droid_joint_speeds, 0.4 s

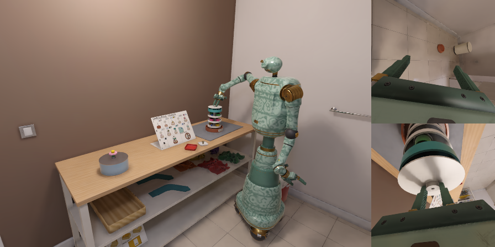R joints 52 113 -77 107 137 -44 -40, 317 -543 1150, 48 24 -84, -45 89 0, 31. L joints -14 -5 20 45 -4 -91 53, -77 325 689, -75 26 -60, -18 80 57, 110. Torso joints 506. Base. Camera 1065 1472 1621, -19 -93 -30, -98 20 0

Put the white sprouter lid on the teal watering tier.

[0.00, -0.04, -0.06, -0.01, -0.03, 0.07, -0.04, 0.81, 0.00, 0.00, 0.00, 0.00, 0.00, 0.00, 0.00, 0.00, 0.000, 0.000, 0.000, 0.000]
